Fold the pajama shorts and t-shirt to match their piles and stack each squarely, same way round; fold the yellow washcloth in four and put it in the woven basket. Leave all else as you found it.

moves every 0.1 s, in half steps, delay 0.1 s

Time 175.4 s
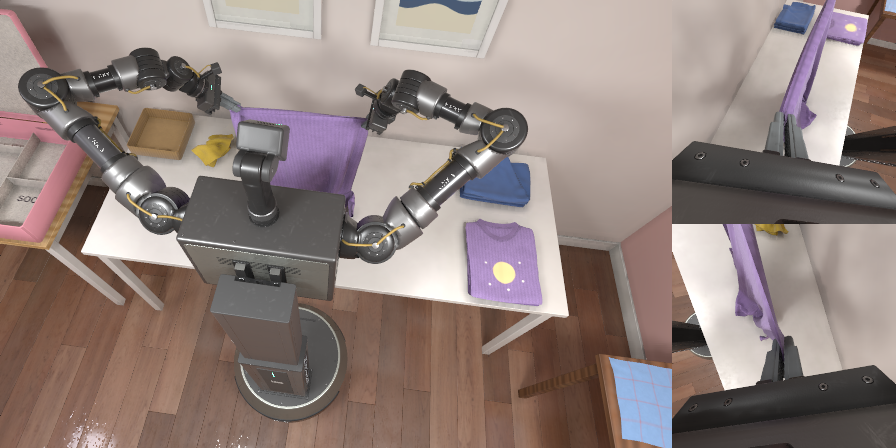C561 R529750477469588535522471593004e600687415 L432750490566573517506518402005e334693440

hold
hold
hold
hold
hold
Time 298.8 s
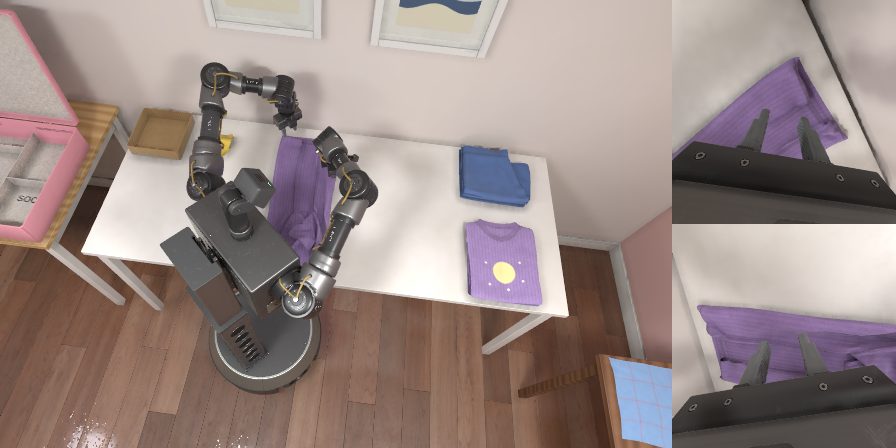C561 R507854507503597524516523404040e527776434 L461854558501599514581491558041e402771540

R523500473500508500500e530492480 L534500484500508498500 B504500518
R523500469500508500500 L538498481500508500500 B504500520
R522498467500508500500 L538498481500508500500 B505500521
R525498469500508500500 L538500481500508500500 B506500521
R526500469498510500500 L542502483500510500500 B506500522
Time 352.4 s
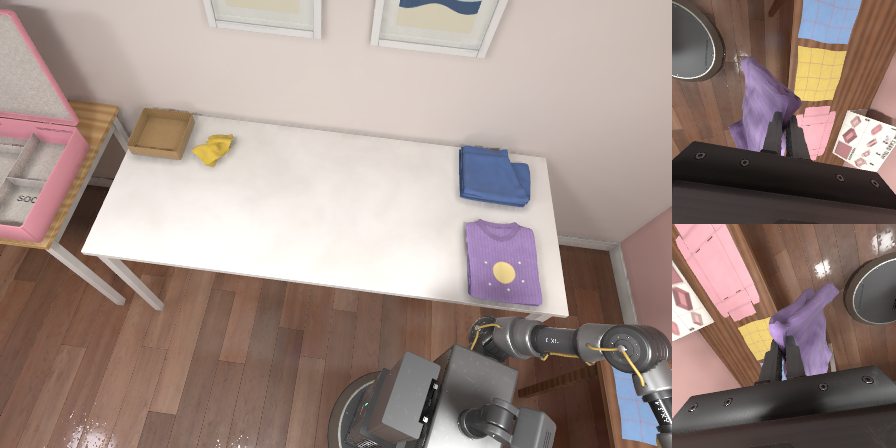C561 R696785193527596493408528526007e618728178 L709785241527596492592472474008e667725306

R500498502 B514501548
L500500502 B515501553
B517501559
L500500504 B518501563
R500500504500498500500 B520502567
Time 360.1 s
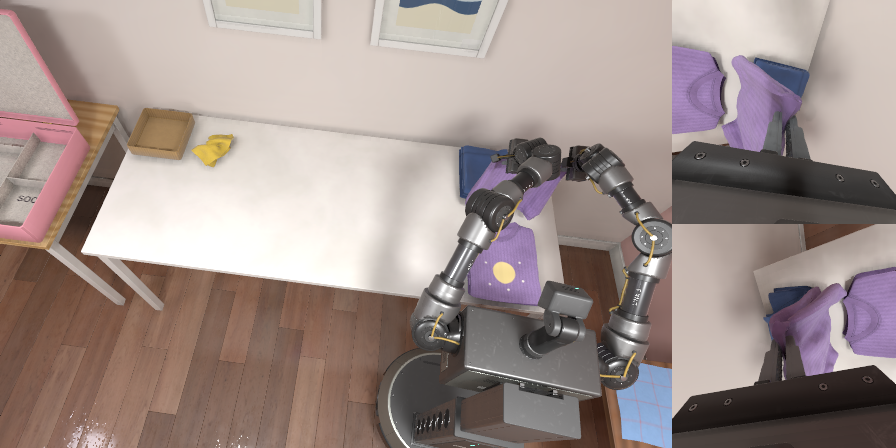C561 R708798477506586551490551415007e721746381 L658798483505586551510449585008e612748402

hold
hold
hold
hold
hold
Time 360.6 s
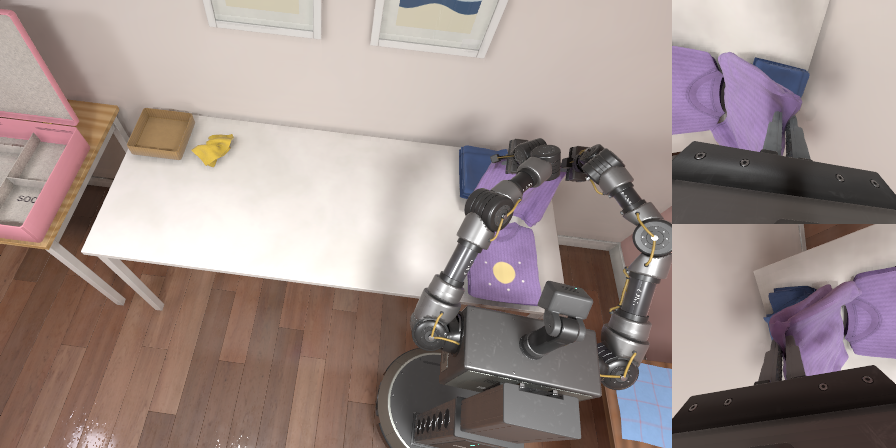C561 R708799477506586551490551415007e721746381 L658799483505586551510449585008e612749402

L500498498
hold
hold
L498498498
hold
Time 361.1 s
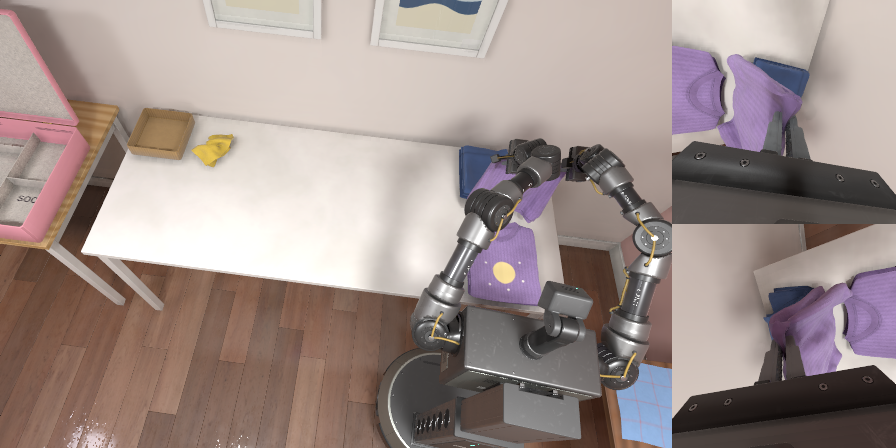C561 R708799477506586551490551415007e721746381 L658798483505586551510449585008e612749402

hold
L500498500
hold
hold
hold
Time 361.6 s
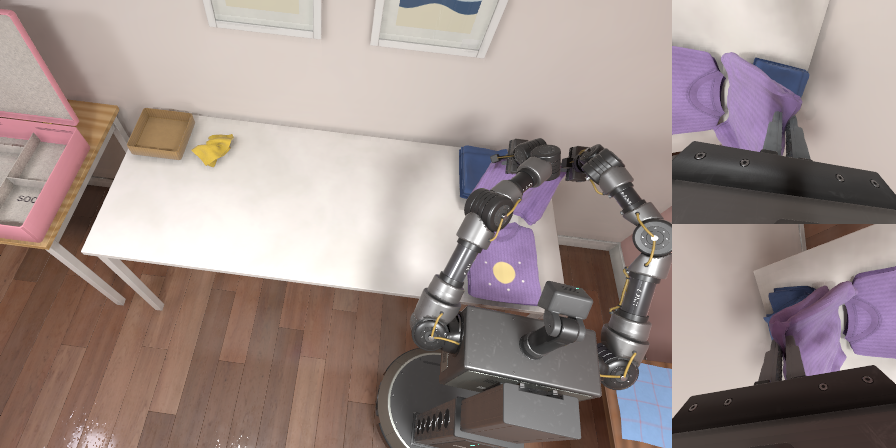C561 R708798477506586551490551415007e721746381 L658798483505586551510449585008e612748401

hold
hold
hold
hold
hold
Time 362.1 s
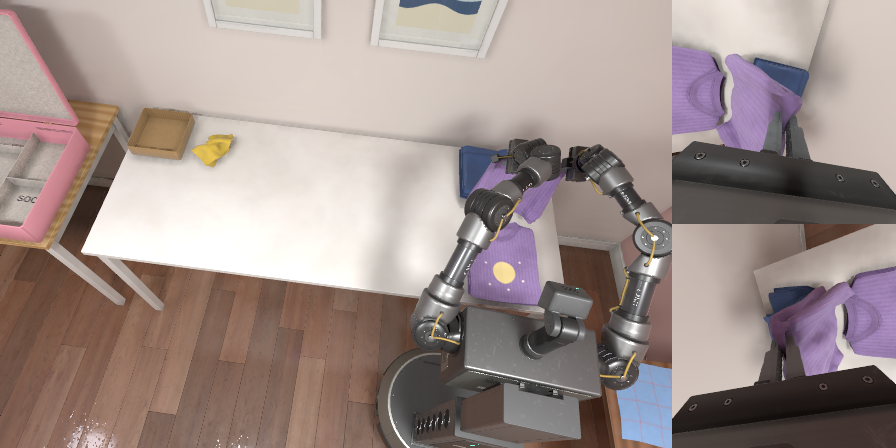C561 R708798477506586551490551415007e721746381 L658798483505586551510449585008e612748401

hold
hold
hold
hold
hold
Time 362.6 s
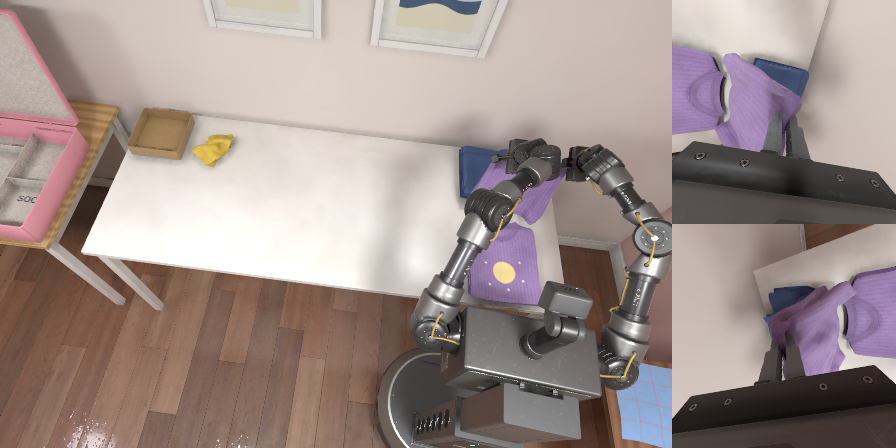C561 R708798477506586551490551415007e721746381 L658798483505586551510449585008e612748401

hold
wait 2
R501502506502500500500 L501504506502500500500
R502508514504500500500 L502508514504500500500
R503516522506500499500 L503516524506500497500
R503520524508500499500 L503520526506500497500
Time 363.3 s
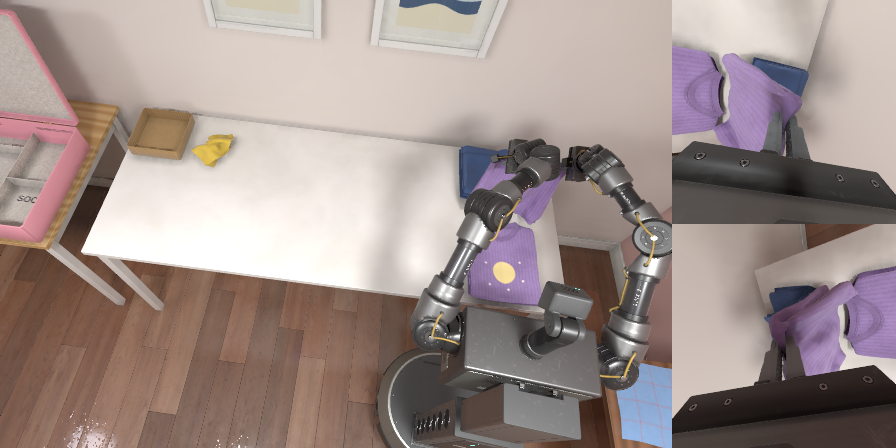C561 R708799478506585552490552415007e721747382 L658799484505585552510448585008e612749402

R501524510 L501528510
R499530490 L499530490
R497532474 L499530474502500500500
R496530470 L496528470
R496526468502498500500 L496528468502500500500
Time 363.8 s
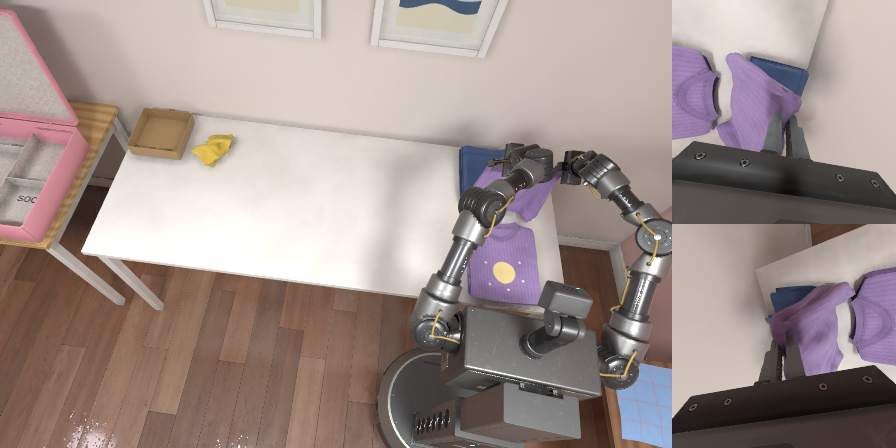C561 R708806479506584555490555417007e726749383 L659806485506584554509446583008e608751405

R496526468 L496526468502500500500
R496526466502500500500 L496526466502500500500
R498526466 L496524464502500500500
R496522464502500500500 L494524464502500500500
R496520464 L496522464e484490498
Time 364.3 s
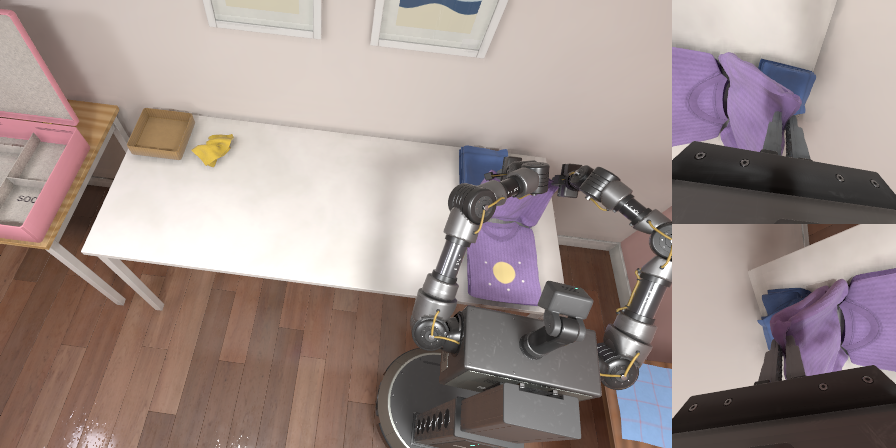C561 R707814470506583556491556418007e736749379 L658813476506583556509444582008e600749407

R496522462 L496522464
R498522462 L496520462
R496522464 L496522462
R496520464 L496522464
R496522464 L496522464
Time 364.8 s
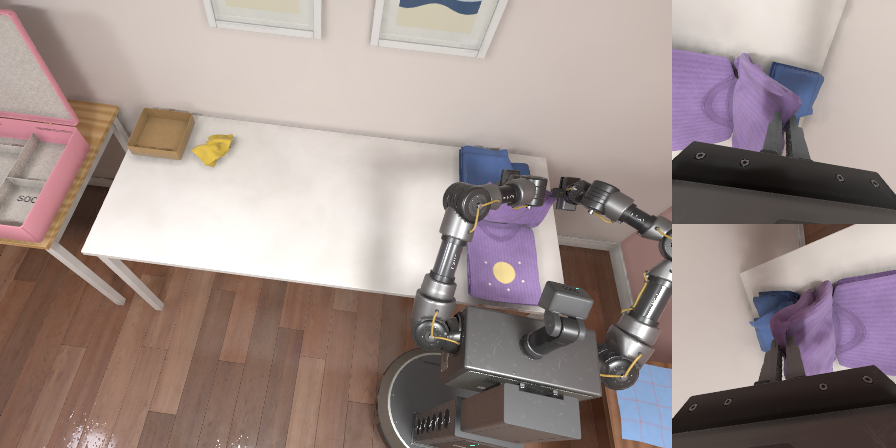C561 R706819461506582556491557418007e741749376 L657819467507582556509443582008e596747407

R496520462 L496522462
R496522462 L496520462
R496520462 L496520462
R496522464 L496522464
R496520464 L496522464
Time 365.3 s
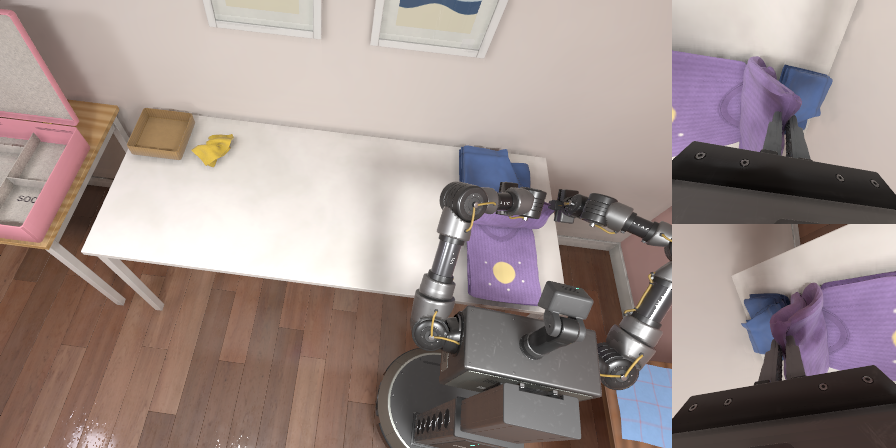C561 R705824453506582556491557418007e745750375 L656824459507583556509444582008e595747407

R496518470 L496518470
R497512478e501496494 L497512478e503496494
R499506488 L499506488
hold
hold
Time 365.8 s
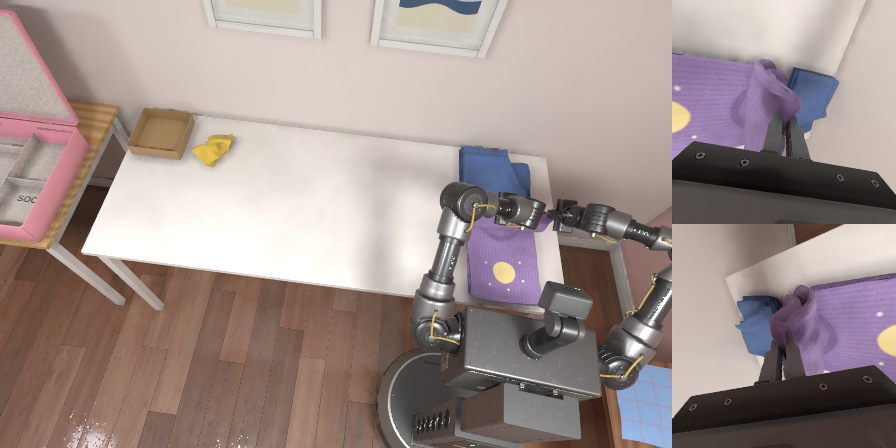C561 R705828447506583556491556418007e746750373 L655828452507583556509444582008e595747407

R500500500
hold
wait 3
R500508498 L500508496
R501516494 L501518492
R503528490 L501528488
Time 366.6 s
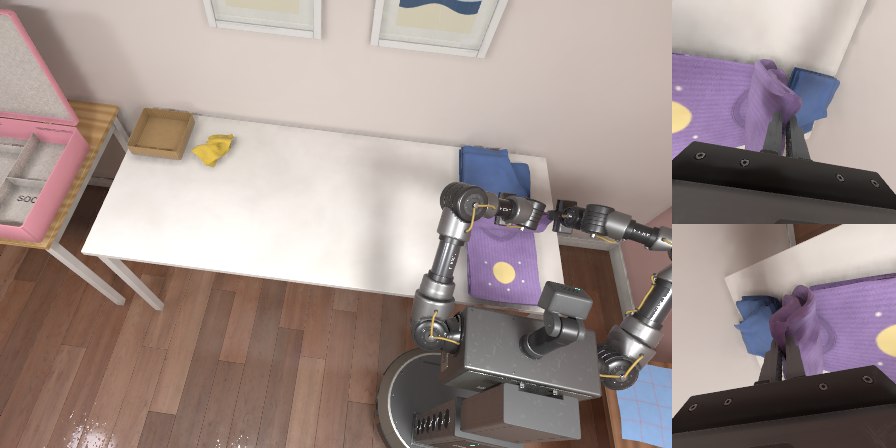C561 R704829446506583556491556418007e746750374 L655829452507583556509444582008e595747407

R505534487 L503534488
R504540483 L502540486
R504542483 L502542484
R504540483 L502540484
R502540486498500500500 L502538486
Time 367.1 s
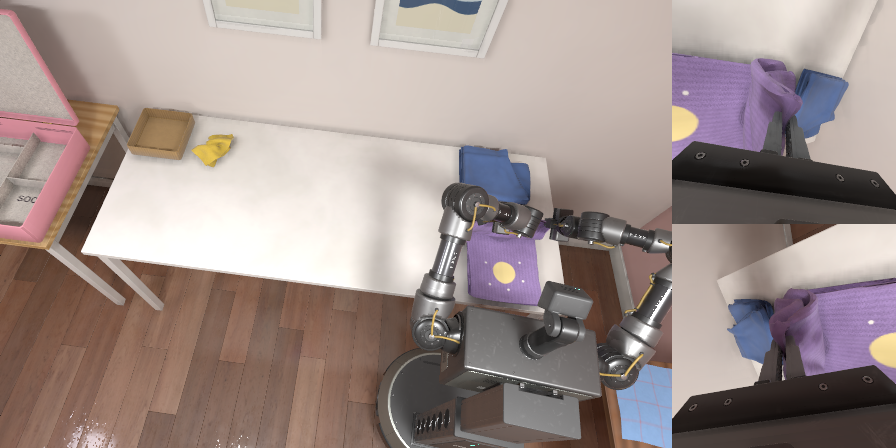C561 R705838443506583556491556418007e748754376 L655838448506583556509444582008e597751409

R503532488 L501532488
R501524492e499506506 L501526490
R501512494 L499514494
hold
hold
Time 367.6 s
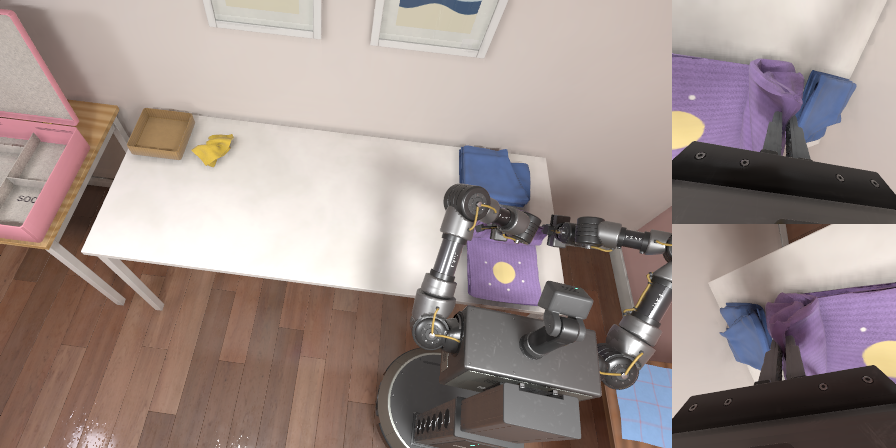C561 R706844441506583555491556417007e749757378 L656844446506583556509444582008e600755411

hold
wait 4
L500500502
hold
hold
hold
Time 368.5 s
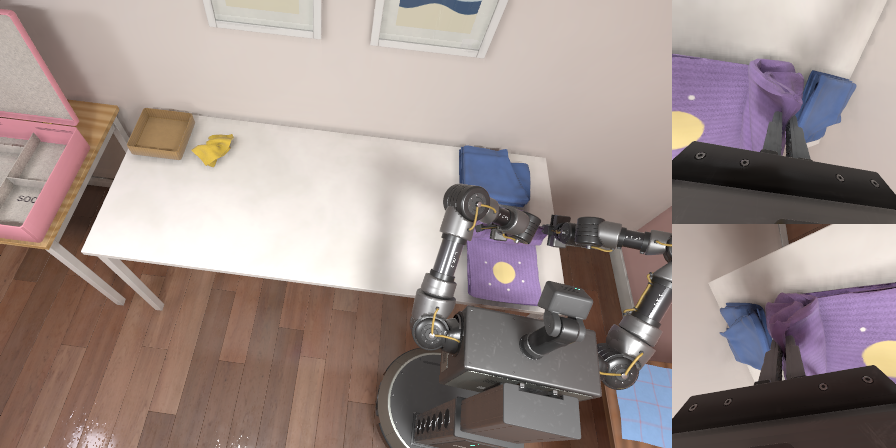C561 R706844441506583555491556417007e749757378 L656844446507583556509444582008e600755411

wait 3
B498500500
B489500500
B475500500
B460500500
B449500500
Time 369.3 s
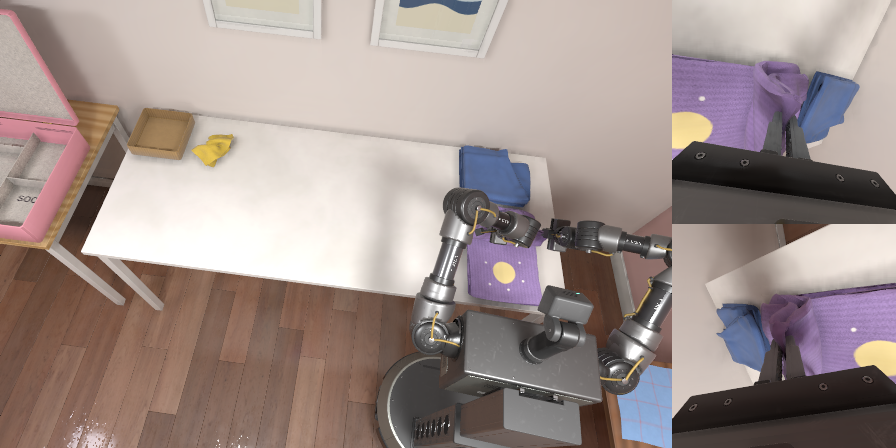C561 R705845435506584555490555417007e748757372 L655845441506583555509444583008e599755407

B442500499
B442500499
B448500499
B459500500
B474500500
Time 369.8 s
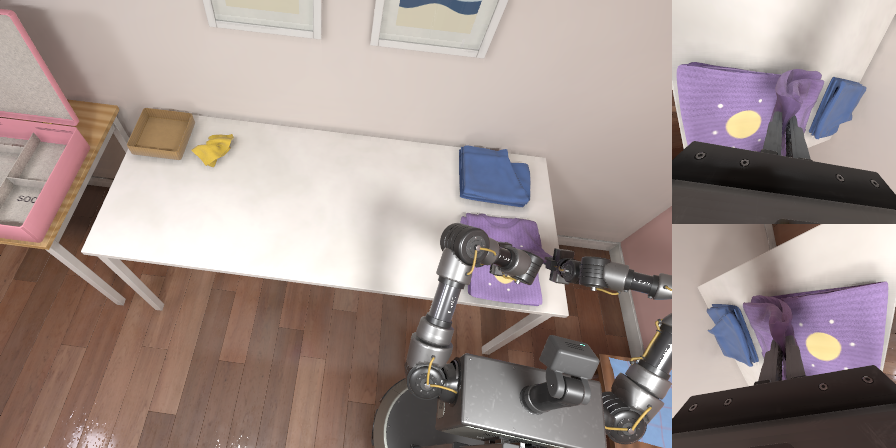C561 R700844405506583556490556418007e743757345 L650844411507582556510443582008e594755379

L501504506498500502500 B488500500
hold
hold
hold
hold
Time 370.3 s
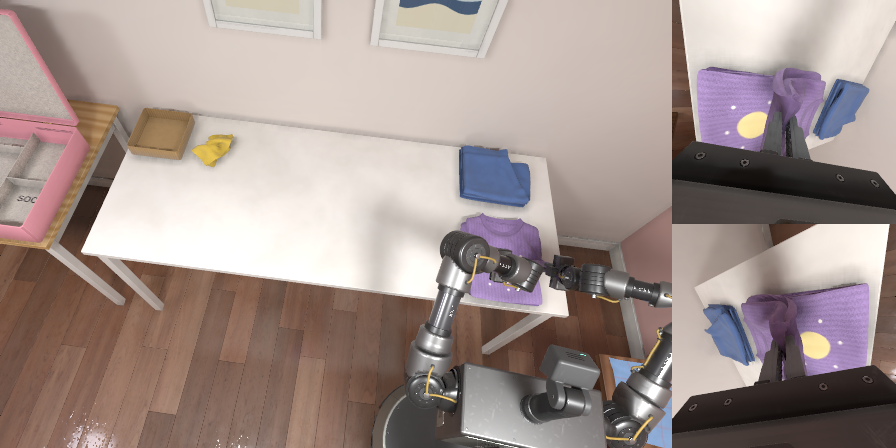C561 R699845402506583555490555417007e742757338 L649845408506583555510444582008e593755372

hold
hold
hold
hold
hold
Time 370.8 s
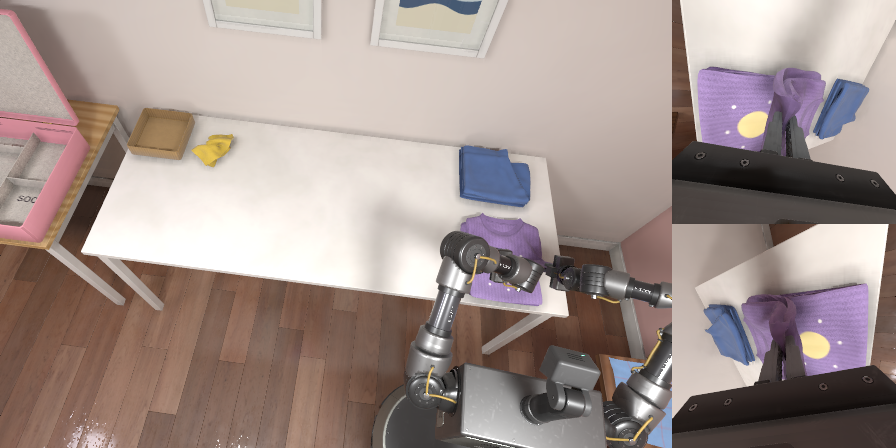C561 R699844401506583555490556417007e742757338 L649844407506583555510444582008e593755372

hold
hold
hold
R499504494 L499504494
R501510488502500500500 L501510488502500500500
R502518480504500500500 L501518478
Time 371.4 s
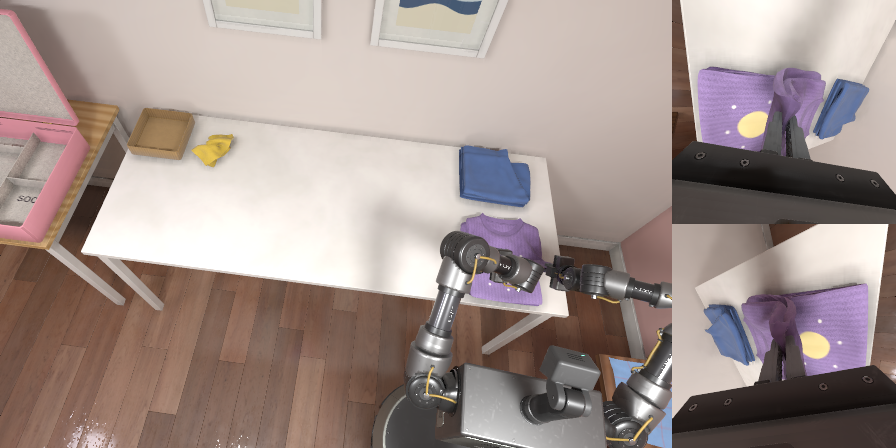C561 R699844401506583555490556417007e742757338 L649845407506583555510444582008e593755372

R501524474 L501522474504500500500
R501526472504498500500 L500526470
R501526472 L500526470504498500500
R501528474504500500500 L499526472
R501528474 L501528474504500500500
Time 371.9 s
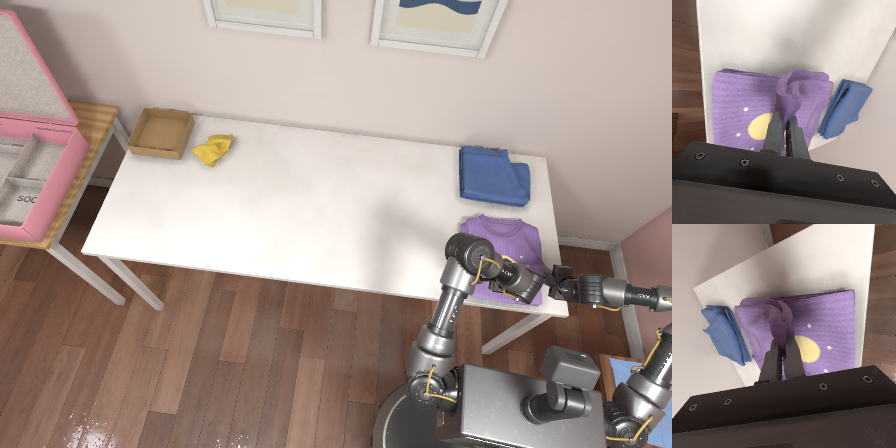C561 R699851394506581558491558419007e743760339 L649851400506581558509442581008e599758372

R499530476504500500500 L499530476504500500500
R497532478504500498500 L497532476504500500500
R497534478506500497500 L497532478504500500500
R497532478 L497532478504500500500
R497532478504500500500e484516518 L497532478504500500500
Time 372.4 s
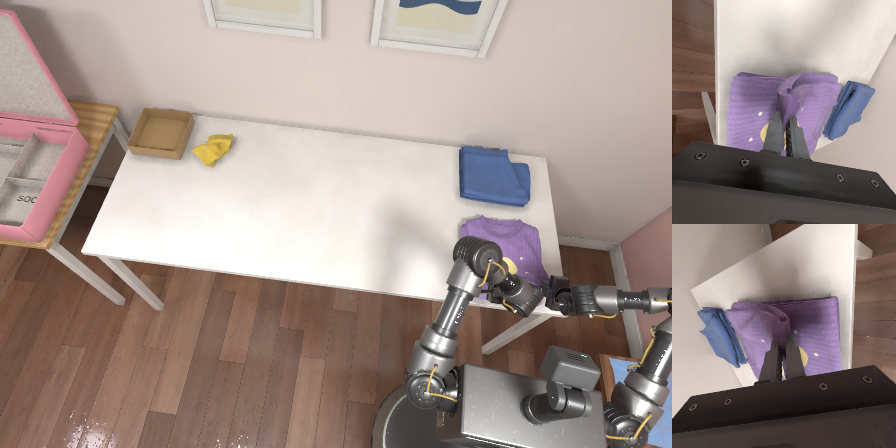C561 R699859389507579561491561421007e741765344 L649859394507579560509439579008e606763372

R497532478504500500500e482516520 L498532480504500500500
R498532480506500499500e481518522 L498534480504500500500
R498534482 L496534482506500499500
R498534486504500500500e489540523 L498536484e537524492
R498536486504500500500e495552525 L498534486504500500500
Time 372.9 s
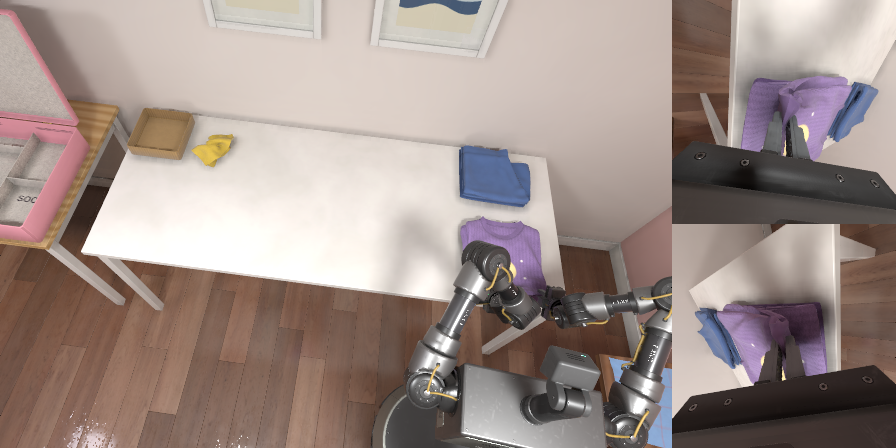C561 R698866385507577563491564423007e737769348 L648866390507577563509437577008e612768371

R499530488504500500500 L499528490504500500500
R499522492504500500500 L499520492
L497512494
hold
R500500498 L500500498
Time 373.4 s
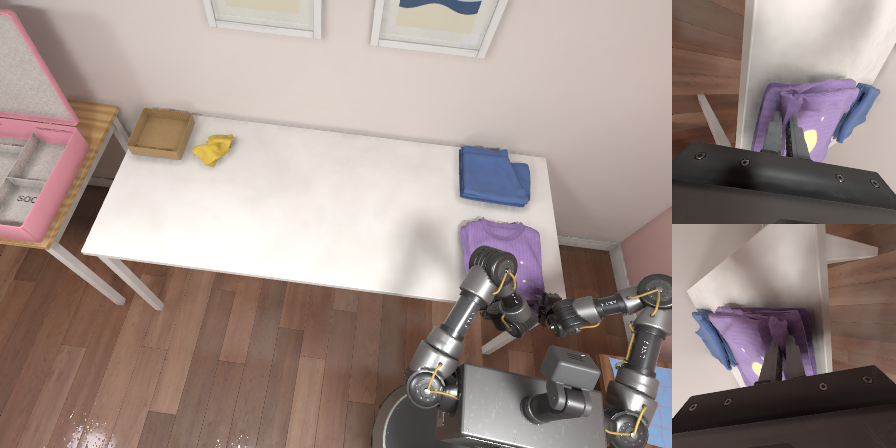C561 R698873382507576565491566425007e735777352 L648873388507576565509435575008e618773370

hold
hold
hold
R500510498 L498510498502498500500
R504520498 L496518498
R504518498 L498518498
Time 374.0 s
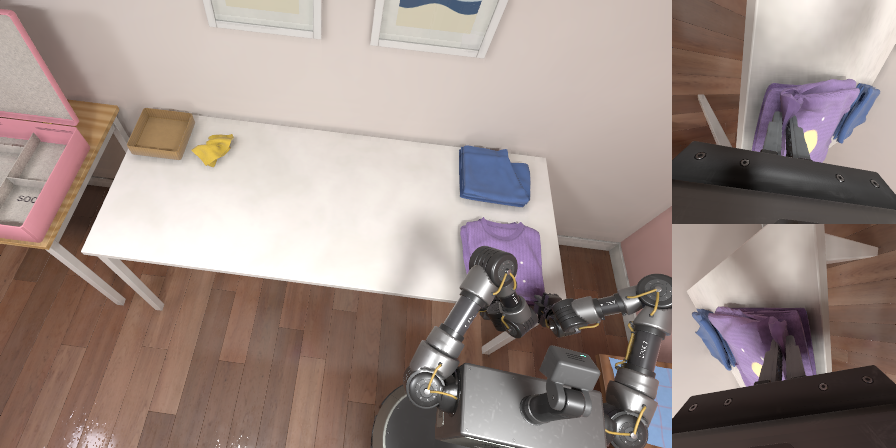C561 R698873382507575565491566425007e735778353 L648873388507575565508434575008e619773370

hold
hold
hold
hold
hold
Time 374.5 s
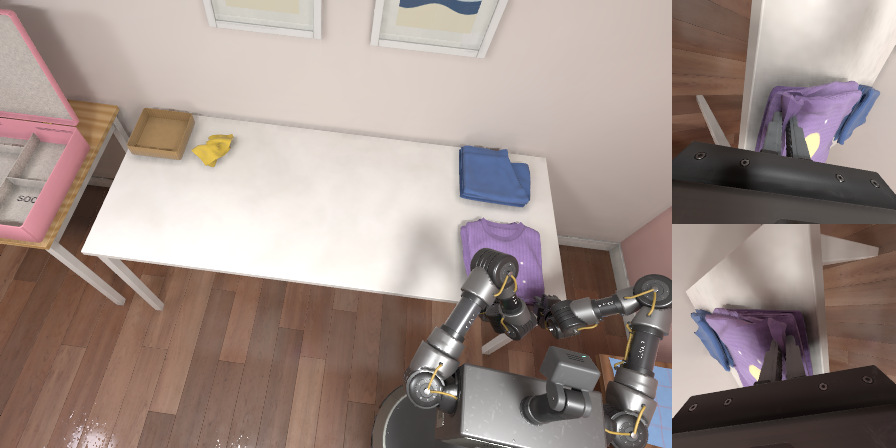C561 R698875382507575566492566425007e735780353 L647875387507575566508434575008e620775370

R500500500500500500500
hold
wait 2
R500500500500500500500
hold
hold
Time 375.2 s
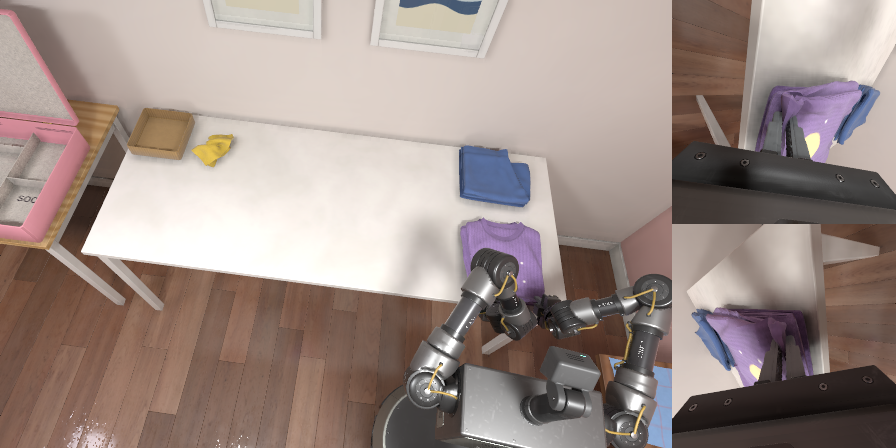C561 R698875382507575566492566426007e734780353 L647875387507575566508434575008e620775370

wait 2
R500504500498500500523 L498502500498500500522
hold
R502504500498498500500 L498500500
R500502502498498500500 L498500502
R500500502
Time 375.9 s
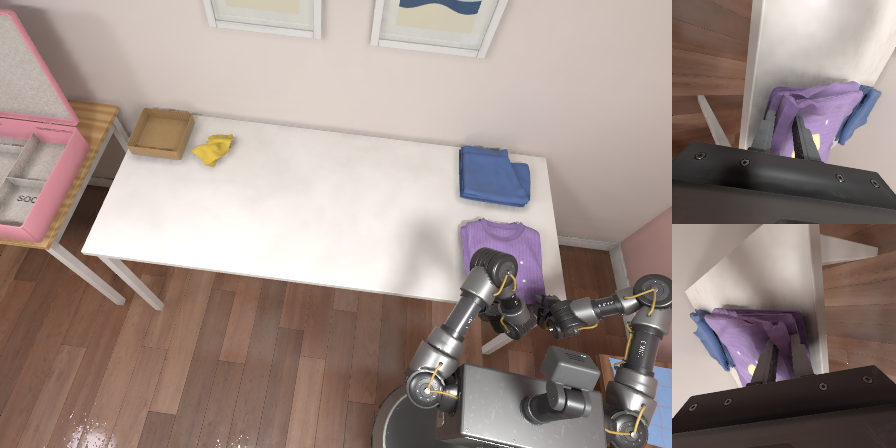C561 R698875381507575565492566425027e735780353 L647875387507575565508434575030e620775370

hold
hold
hold
hold
hold
hold
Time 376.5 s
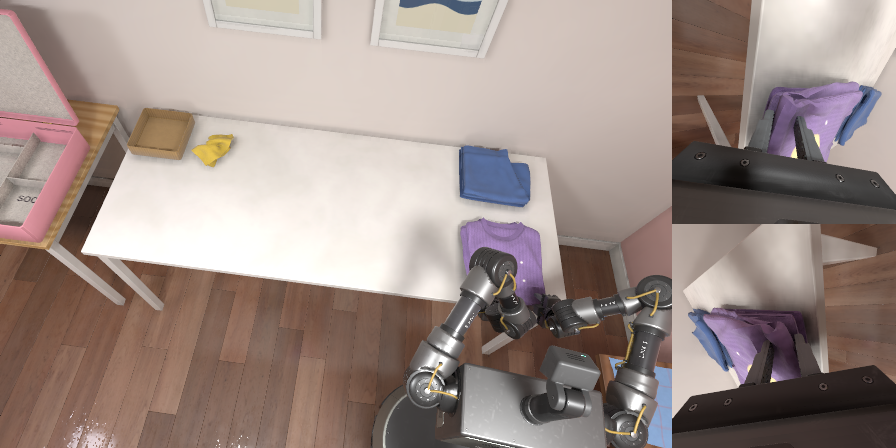C561 R698875382507576565492565425030e736780352 L647875387507576565508435575030e619775370

R499492492498500500500 L499492492496500500500
R500484484494500501500 L498484484494500501500
R499474472492500499500 L497474474492502499500
R498468466488502499500 L494468466488502499500
R499460472484502502500 L493460473484500502500
R502458484482502502500 L492458485480500502500
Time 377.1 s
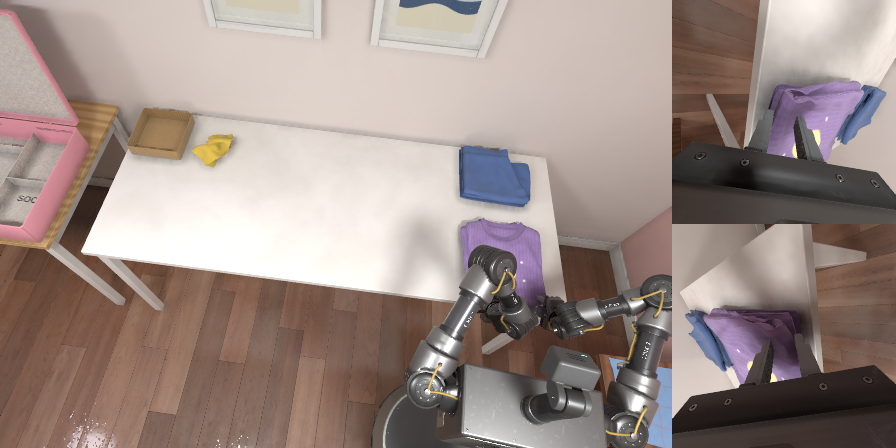C561 R698870376507580560492560421030e737771349 L646870382507580559509440580030e614768370

R505456495478500503500 L496456496478500503500
R508454503476500503500 L494454503476500503500
R507452507476500503500 L493454507476500503500
R509454507478500503500 L491454511478500503500
R510458515480500502500 L492458519480500502500
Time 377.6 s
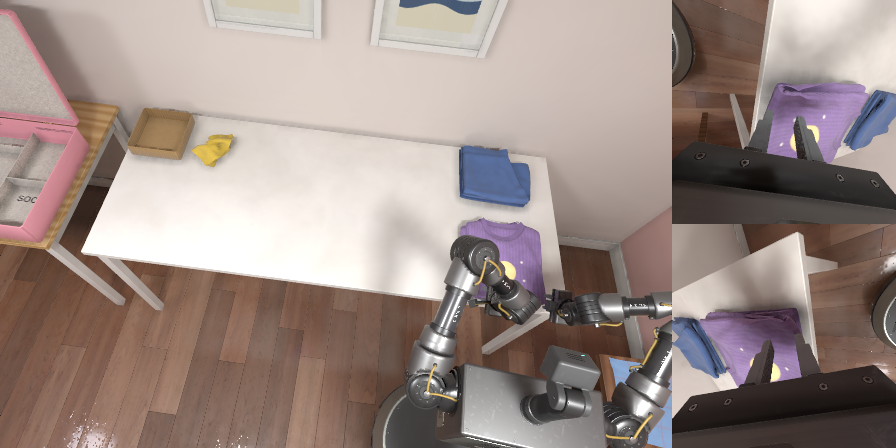C561 R700860376506589546490546412030e745763340 L645860381505589545510455589030e600761373

R513462525482500502500 L491462527482500502500
R516466530484500502500e510482481 L492466533484500500500e450484504
R516466532484500502500 L490466535484500500500
R516464532486500502500 L490466533484500502500
R516464530486500502500 L490464533486500502500
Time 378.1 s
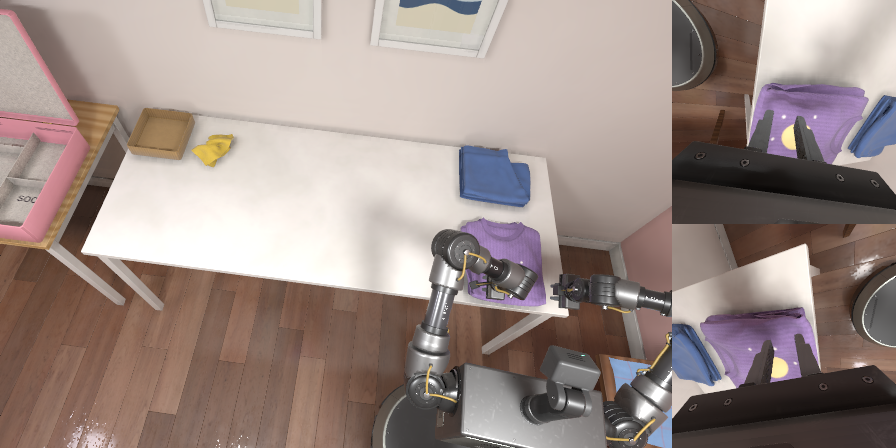C561 R703849382504595530489530405030e749758333 L642849389504596529511470595030e585756375

R516466530486500502500 L492464533486500502500
R516468530486500502500 L492466533486500502500
R513472527488500501500 L493472527488500501500
R508478519490500501500 L494480519492500501500
R505488507 L497488510
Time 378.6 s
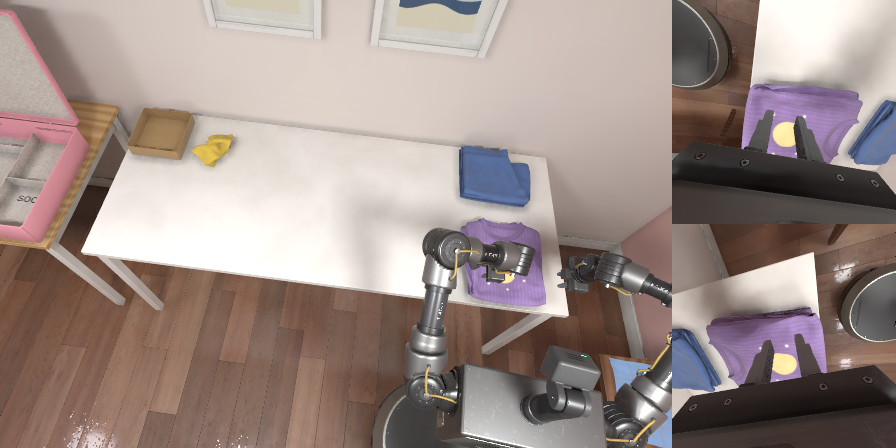C561 R707842389502598520489520403030e747756333 L641842396503598519511481598030e581754375

hold
hold
R500500500
hold
hold
hold
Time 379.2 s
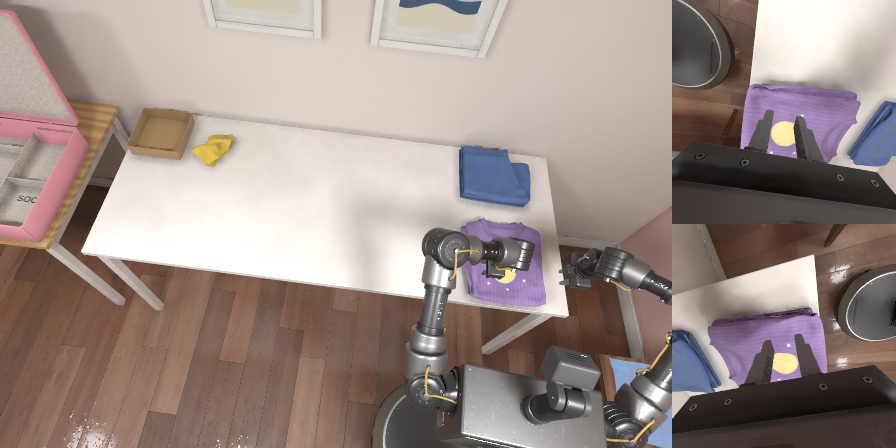C561 R707840390502598517489517402030e746756334 L640840398503598517511482598030e580754375

R500502500
hold
hold
hold
B501500500
B509500500
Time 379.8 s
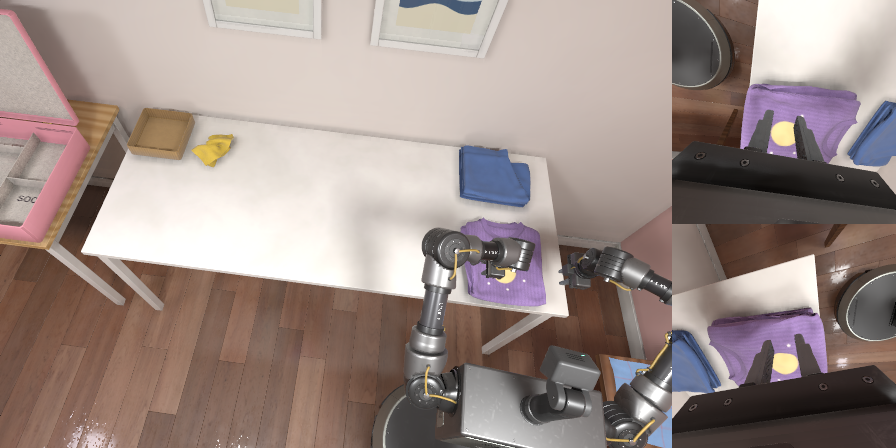C561 R707841390502598517489517402030e746756334 L640840397503598517511482598030e580754375

B524500500
L500504504498500500500 B539500500
B549500500
B552500501
R500500502 B548500501
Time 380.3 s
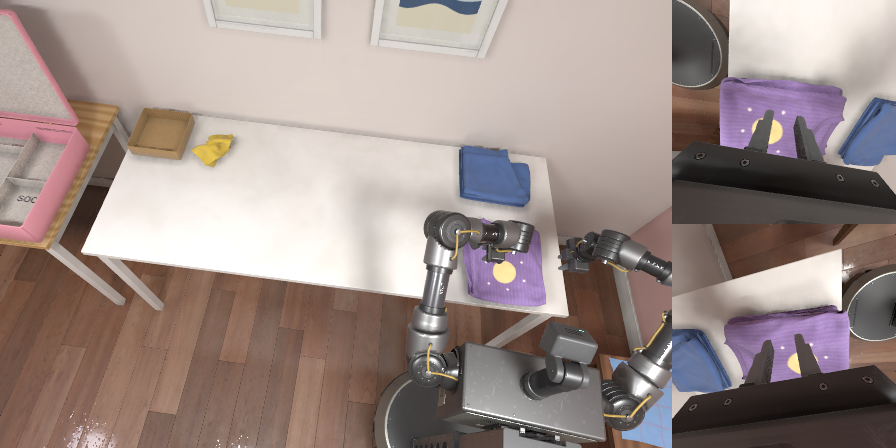C561 R711841407502598517489517402030e749756348 L644841415502599517511483598030e583754389

L499494494 B537500500
B520500500
hold
hold
hold
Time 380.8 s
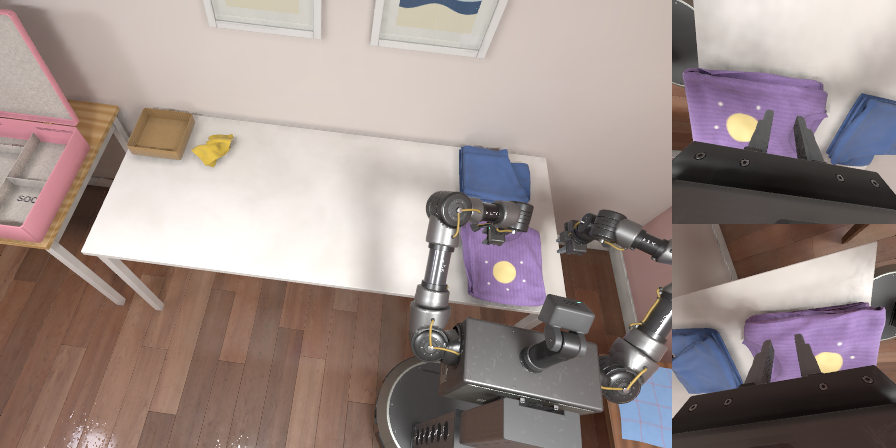C561 R713841420502599517489517402030e752756364 L646840427502599517511483598030e586754404

hold
hold
hold
hold
R500500498500500500530 L498500498500500500530
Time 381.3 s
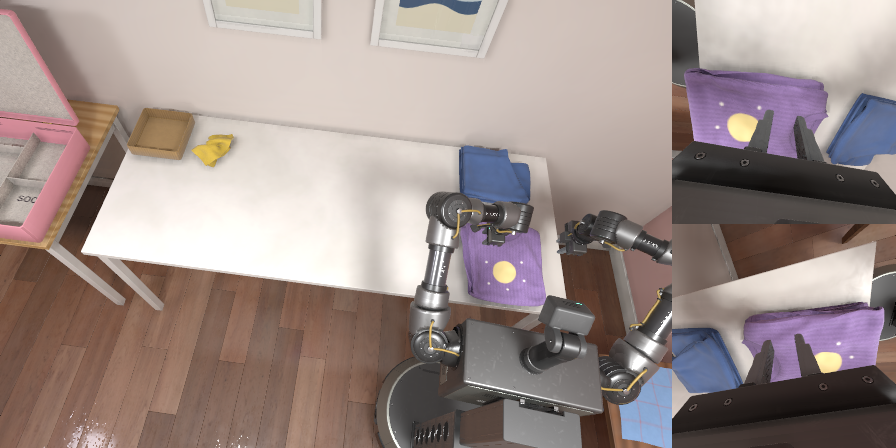C561 R713841420502599517489517402030e752756364 L646840427502599517511483598030e586754404

R503508506498500500500 L495510507498500500500
R510522515496500500500 L488522518496500500500
R515534524494500501500 L481534528494500501500
R518544530492500501500 L474544537492500501500
R520548534490500501500 L472548540490500501500
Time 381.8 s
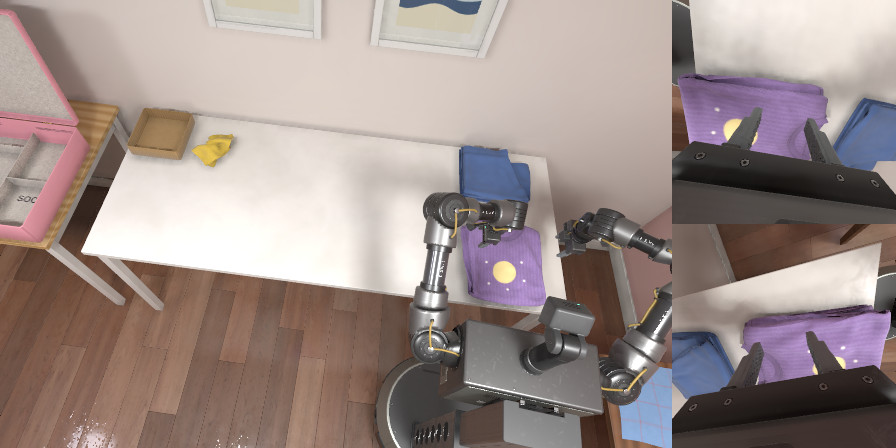C561 R716847424501599513489513401060e751760367 L643846431502599513511487598060e584759407

R522550534490500501500 L470550540490500501500
R522550534490500501500 L470550540490500501500
R522548534490500499500 L472550540490500501500
R522548534492500499500 L472548540492498501500
R520546534492500501500 L472548540492498501500
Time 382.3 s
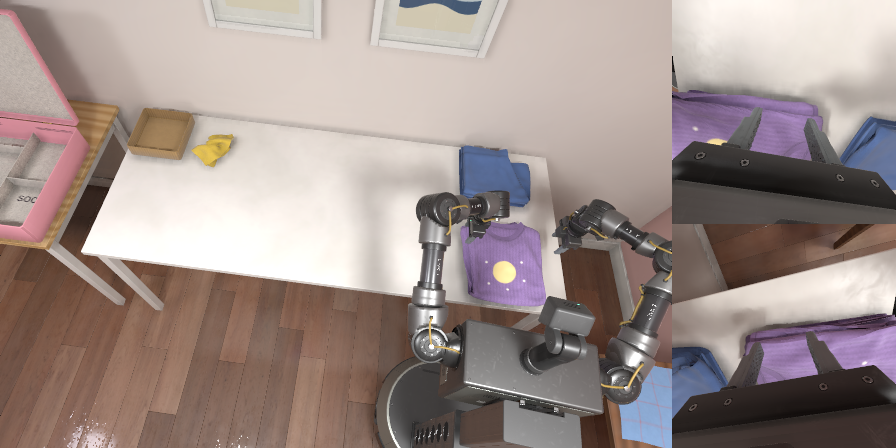C561 R721858431500600505489505401060e747768374 L636858440501600505511495599060e583767411

R517538528492500501500e483542526 L476540533494500501500
R513528521 L485528524494500501500
R507516509 L491514511
L496504502
R500500498500500500500
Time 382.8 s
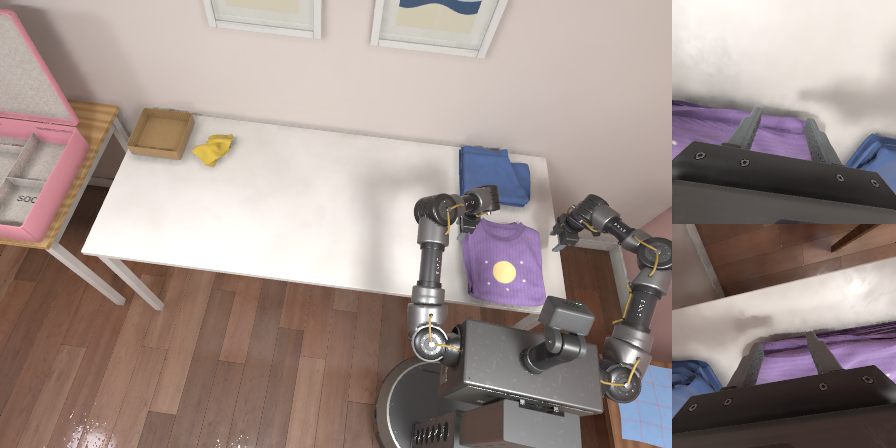C561 R724865437500600500489500401060e743776380 L632865447500600500511500599060e583774414

hold
hold
R500510500500500500497 L502510498500500500514
R498520500 L503522494e504506502
R498534500 L505536491
